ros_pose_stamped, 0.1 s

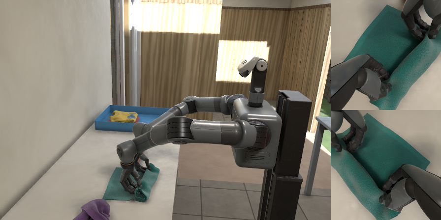R 548 -84 835, -62 6 -78, 77 20 -60, 4, tips 17 34 123, 24 54 124, 6 55 124, -13 49 121. L 557 85 835, -62 5 -78, -73 33 60, 6, tips 18 -40 121, 25 -61 124, 6 -64 125, -13 -57 121. Base. Camera 321 1264 1605, 10 -95 -30, -99 -11 3
right_pose: {position: {x: 0.5482, y: -0.0838, z: 0.8351}, orientation: {x: -0.603, y: -0.726, z: 0.184, w: 0.275}}
right_gripper: {position: 0.0040}
right_thumb: {thumb_x: 0.0170, thumb_y: 0.0342, thumb_z: 0.1232}
right_index: {index_x: 0.0241, index_y: 0.0543, index_z: 0.1243}
right_middle: {middle_x: 0.0056, middle_y: 0.0551, middle_z: 0.1240}
right_ring: {ring_x: -0.0128, ring_y: 0.0493, ring_z: 0.1209}
left_pose: {position: {x: 0.5572, y: 0.0851, z: 0.8351}, orientation: {x: 0.539, y: -0.774, z: -0.210, w: 0.256}}
left_gripper: {position: 0.0061}
left_thumb: {thumb_x: 0.0184, thumb_y: -0.0397, thumb_z: 0.1215}
left_index: {index_x: 0.0248, index_y: -0.0612, index_z: 0.1239}
left_middle: {middle_x: 0.0056, middle_y: -0.0635, middle_z: 0.1250}
left_ring: {ring_x: -0.0135, ring_y: -0.0569, ring_z: 0.1208}
base: {forward: 0.0000, left: 0.0000, turn_left: 0.000}

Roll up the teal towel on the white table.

right_pose: {position: {x: 0.5451, y: -0.0838, z: 0.8390}, orientation: {x: -0.588, y: -0.712, z: 0.216, w: 0.317}}
right_gripper: {position: 0.0000}
right_thumb: {thumb_x: 0.0211, thumb_y: 0.0687, thumb_z: 0.1070}
right_index: {index_x: 0.0222, index_y: 0.0343, index_z: 0.1153}
right_middle: {middle_x: 0.0056, middle_y: 0.0453, middle_z: 0.1194}
right_ring: {ring_x: -0.0128, ring_y: 0.0483, ring_z: 0.1209}
left_pose: {position: {x: 0.5540, y: 0.0852, z: 0.8391}, orientation: {x: 0.526, y: -0.756, z: -0.246, w: 0.300}}
left_gripper: {position: 0.0000}
left_thumb: {thumb_x: 0.0207, thumb_y: -0.0661, thumb_z: 0.1082}
left_index: {index_x: 0.0229, index_y: -0.0430, index_z: 0.1164}
left_middle: {middle_x: 0.0056, middle_y: -0.0521, middle_z: 0.1205}
left_ring: {ring_x: -0.0136, ring_y: -0.0561, ring_z: 0.1205}
